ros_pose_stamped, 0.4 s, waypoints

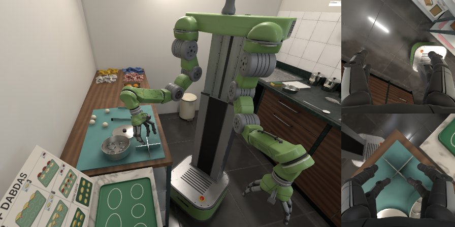R 421 -153 98, -8 39 -92, 98 19 0, 86, tips 18 -51 147, 18 50 147, -18 29 147, -18 -27 147. L 343 454 83, 0 0 -100, 0 -100 0, 126, tips 18 74 147, 18 -74 147, -18 -74 147, -18 74 147. Base. Camera 859 406 708, -63 -56 -54, -68 73 3
right_pose: {position: {x: 0.4214, y: -0.1529, z: 0.0980}, orientation: {x: -0.622, y: -0.756, z: -0.130, w: 0.158}}
right_gripper: {position: 0.0858}
right_thumb: {thumb_x: 0.0185, thumb_y: -0.0514, thumb_z: 0.1467}
right_index: {index_x: 0.0184, index_y: 0.0504, index_z: 0.1466}
right_middle: {middle_x: -0.0184, middle_y: 0.0287, middle_z: 0.1470}
right_ring: {ring_x: -0.0184, ring_y: -0.0265, ring_z: 0.1471}
left_pose: {position: {x: 0.3434, y: 0.4539, z: 0.0829}, orientation: {x: 1.000, y: 0.000, z: -0.001, w: 0.000}}
left_gripper: {position: 0.1261}
left_thumb: {thumb_x: 0.0184, thumb_y: 0.0740, thumb_z: 0.1466}
left_index: {index_x: 0.0184, index_y: -0.0741, index_z: 0.1465}
left_middle: {middle_x: -0.0184, middle_y: -0.0741, middle_z: 0.1465}
left_ring: {ring_x: -0.0184, ring_y: 0.0741, ring_z: 0.1465}
base: {forward: 0.0000, left: 0.0000, turn_left: 0.000}

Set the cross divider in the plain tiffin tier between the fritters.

right_pose: {position: {x: 0.4210, y: -0.1490, z: 0.0935}, orientation: {x: -0.622, y: -0.756, z: -0.130, w: 0.158}}
right_gripper: {position: 0.0855}
right_thumb: {thumb_x: 0.0185, thumb_y: -0.0505, thumb_z: 0.1471}
right_index: {index_x: 0.0184, index_y: 0.0509, index_z: 0.1466}
right_middle: {middle_x: -0.0184, middle_y: 0.0218, middle_z: 0.1470}
right_ring: {ring_x: -0.0184, ring_y: -0.0213, ring_z: 0.1471}
left_pose: {position: {x: 0.3435, y: 0.4539, z: 0.0829}, orientation: {x: 1.000, y: 0.000, z: 0.000, w: 0.000}}
